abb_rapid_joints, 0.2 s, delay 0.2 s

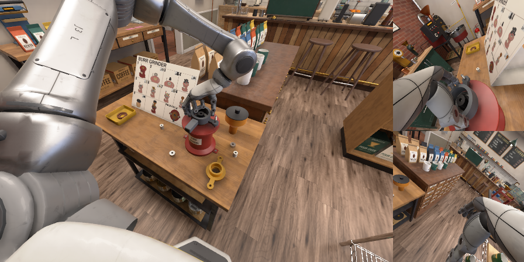R joints 16 107 31 108 -75 94 -150, 406 -389 444, 0 0 -100, 100 0 0, 104, tips 9 -10 133, 25 112 135, 7 113 135, -11 113 131. L joints 117 48 -119 92 -65 98 -15, 541 207 195, -1 0 -100, 42 -91 0, 72, tips 11 -5 134, 26 -92 135, 7 -94 135, -11 -47 60. Torso joints 645. Base. Head 25 45. Camera 128 32 546, 64 30 -71, 42 -91 0
T_ROB_R: MoveAbsJ [16.0,106.5,30.8,108.5,-74.9,93.7,-149.8], vmax, fine, tool0;
T_ROB_R: g_MoveTo 103.7;
T_ROB_R: Set_thumb [8.8,-10.0,133.1];
T_ROB_R: Set_index [24.9,112.2,134.9];
T_ROB_R: Set_middle [6.5,112.7,135.3];
T_ROB_R: Set_ring [-11.4,113.1,131.4];
T_ROB_L: MoveAbsJ [116.6,47.8,-118.7,92.2,-65.1,98.2,-14.6], vmax, fine, tool0;
T_ROB_L: g_MoveTo 71.7;
T_ROB_L: Set_thumb [11.1,-5.1,134.0];
T_ROB_L: Set_index [25.9,-92.3,135.4];
T_ROB_L: Set_middle [7.0,-93.5,135.4];
T_ROB_L: Set_ring [-10.7,-46.7,60.3];
Set_torso [645.0];
Set_base [0.0,0.0,0.0];
Set_head [24.8,45.3];

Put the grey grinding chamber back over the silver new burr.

T_ROB_R: MoveAbsJ [16.0,106.4,30.9,108.5,-74.9,93.9,-149.7], vmax, fine, tool0;
T_ROB_L: MoveAbsJ [114.9,47.3,-118.8,92.6,-65.9,96.7,-13.5], vmax, fine, tool0;
T_ROB_L: g_MoveTo 57.2;
T_ROB_L: Set_thumb [12.1,-42.3,129.3];
T_ROB_L: Set_index [23.8,-74.2,133.6];
T_ROB_L: Set_middle [6.4,-75.7,131.5];
T_ROB_L: Set_ring [-10.7,-46.8,60.3];
